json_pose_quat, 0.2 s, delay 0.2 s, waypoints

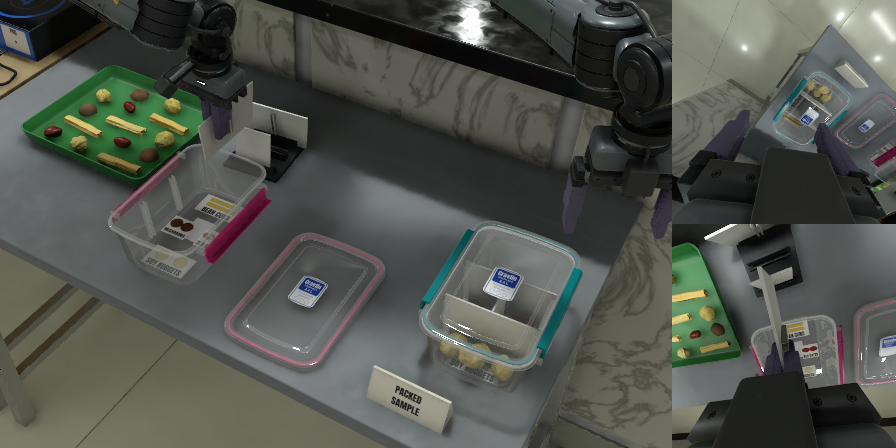R 116 -94 955, -7 -2 -100, 47 88 -5, 6. L 446 458 1100, 0 0 -100, 0 -100 0, 94. Base. Camera 1199 186 1778, -73 -6 -69, -8 100 1
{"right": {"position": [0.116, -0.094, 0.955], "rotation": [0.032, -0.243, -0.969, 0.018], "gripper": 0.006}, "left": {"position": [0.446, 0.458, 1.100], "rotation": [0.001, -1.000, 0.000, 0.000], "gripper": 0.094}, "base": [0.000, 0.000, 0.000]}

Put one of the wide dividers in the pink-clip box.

{"right": {"position": [0.175, -0.104, 0.951], "rotation": [0.038, 0.109, -0.993, 0.019], "gripper": 0.000}, "left": {"rotation": [0.000, -1.000, 0.000, 0.000]}, "base": [0.000, 0.000, -0.001]}
